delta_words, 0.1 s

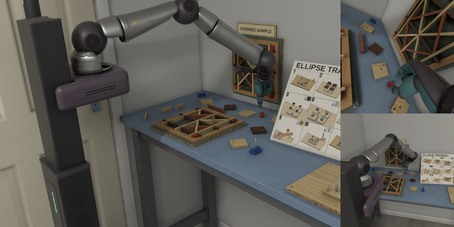R 325 563 1558, 0 100 3, 15 -3 99, 14, tips 15 26 124, 16 67 126, 6 43 74, -10 41 66, -21 39 60. Base. Camera 1508, -3 35 94, 100 8 0

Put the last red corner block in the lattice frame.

R right 8 down 15 away 1 ccw 1 open 1t500500500i500500500m500500500r500500500l500501499 B500500500
